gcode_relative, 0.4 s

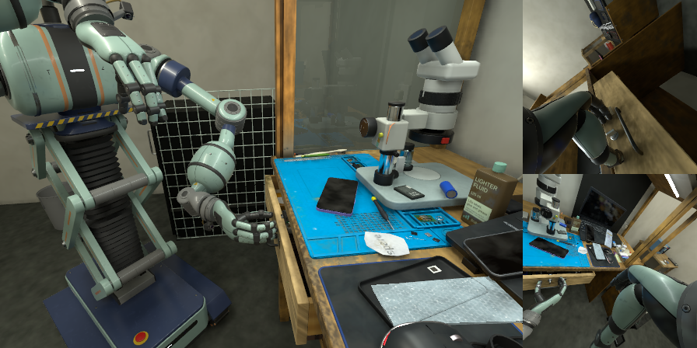R 531 -57 346, 0 0 -100, 100 0 0, 96, tips 15 -12 123, 21 106 124, 4 106 125, -13 107 122. L 647 137 59, 71 70 0, -70 71 1, 59, tips 14 -9 124, 21 -83 126, 4 -84 125, -12 -83 122. Camera 973 -270 428, -59 69 -41, 77 64 -3

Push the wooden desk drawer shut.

T2 G91 G1 X15.8 Y16.2 Z-0.1 A0.0 B0.0 C0.0 S57.2
T2 M100 (thumb) -0.1 -1.0 -0.1
T2 M100 (index) 0.9 1.0 -1.0
